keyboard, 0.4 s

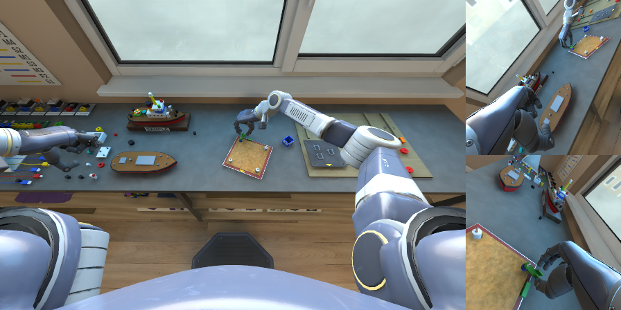R 51 588 504, -3 100 1, -93 -3 38, 22, tips 14 28 124, 24 65 126, 6 65 125, -10 41 62, -21 39 56. L -419 397 241, 1 100 0, -48 0 -88, 21, tips 17 -22 107, 17 -72 108, 6 -43 74, -10 -40 66, -21 -39 60. Base. Head 0 57. Camera 629, 0 84 54, 100 0 0

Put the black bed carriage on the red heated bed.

R> r4 x1 ring 0 0 2 little 0 0 1
